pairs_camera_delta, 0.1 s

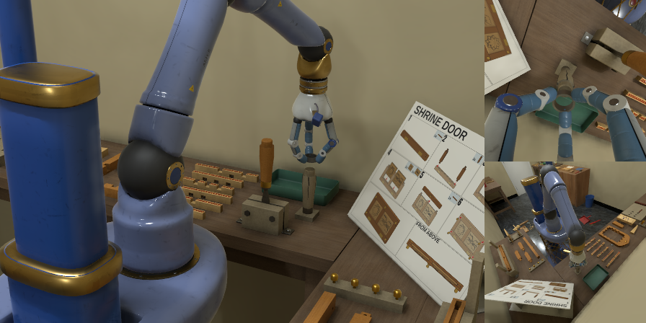R 151 -13 1536, 0 92 38, -87 -19 45, 24, tips 0 -21 146, 16 8 146, -18 10 146. Base. Camera 723, 1 -92 -38

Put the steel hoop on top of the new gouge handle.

position x=-1 y=-41 z=-18 rotation rx=-0.1 ry=-0.1 rz=+0.0 grip=-14 thumb thumb_x=+0 thumb_y=+12 thumb_z=-6 index index_x=-16 index_y=-9 index_z=-9 middle middle_x=+16 middle_y=-10 middle_z=-9 | base forward=+0 left=+0 turn_left=+0.0
